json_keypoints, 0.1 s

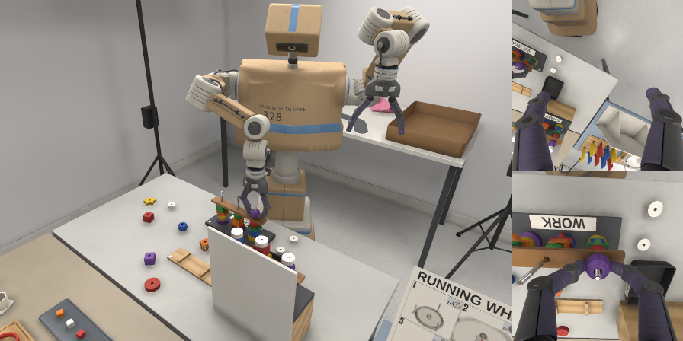R 401 -96 923, 0 0 -100, 51 86 0, 28, tips 0 -22 146, 0 22 146. L 376 251 1237, 3 0 -100, -1 100 0, 126, tips 0 75 146, 0 -74 147. Base. Camera 1358 -2 1630, -87 -8 -49, -10 99 1
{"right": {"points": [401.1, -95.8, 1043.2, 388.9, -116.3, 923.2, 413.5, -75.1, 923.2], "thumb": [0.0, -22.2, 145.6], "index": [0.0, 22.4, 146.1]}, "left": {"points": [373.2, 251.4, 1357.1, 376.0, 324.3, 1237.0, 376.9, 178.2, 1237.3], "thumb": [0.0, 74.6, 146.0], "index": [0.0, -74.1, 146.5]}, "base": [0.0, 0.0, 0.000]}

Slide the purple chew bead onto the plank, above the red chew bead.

{"right": {"points": [400.4, -96.5, 1041.0, 392.1, -110.7, 920.9, 409.3, -82.0, 921.0], "thumb": [0.0, -13.3, 143.1], "index": [0.0, 8.5, 141.7]}, "left": {"points": [373.0, 251.5, 1357.2, 375.9, 324.3, 1237.0, 376.7, 178.2, 1237.4]}, "base": [0.0, -0.2, 0.000]}
